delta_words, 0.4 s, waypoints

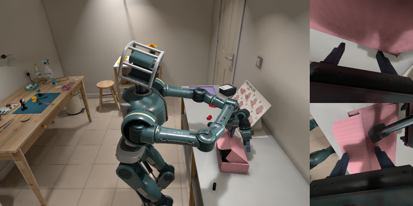R 375 764 931, -4 100 0, 99 4 -15, 66. L 524 867 936, 16 95 -28, 20 25 95, 80. Base. Camera 935, -3 49 87, 100 5 0

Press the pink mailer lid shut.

R left 2 down 5 away 1 tipnear 1 tipright 7 close 5 L left 11 down 5 away 2 B500500500
